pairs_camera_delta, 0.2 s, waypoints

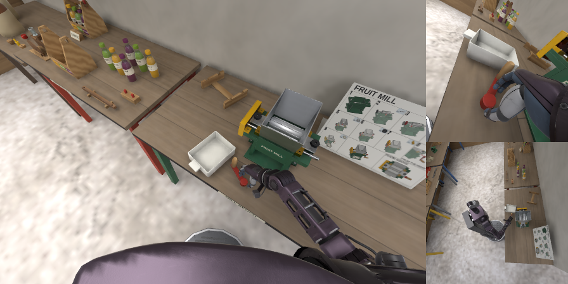R 136 158 737, -16 59 79, -43 -76 48, 43, tips 13 11 104, 20 67 105, 5 68 105, -8 34 56, -18 33 50. Base. Head 4 58. Camera 746, 0 -53 -85

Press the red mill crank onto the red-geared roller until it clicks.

position x=-2 y=+9 z=+12 rotation rx=+0.0 ry=+0.0 rz=+0.1 grip=+1 thumb thumb_x=+0 thumb_y=+0 thumb_z=+0 index index_x=+0 index_y=+0 index_z=+0 ring ring_x=+0 ring_y=+0 ring_z=+0 little little_x=+0 little_y=+0 little_z=+0 | base forward=+0 left=+0 turn_left=+0.0
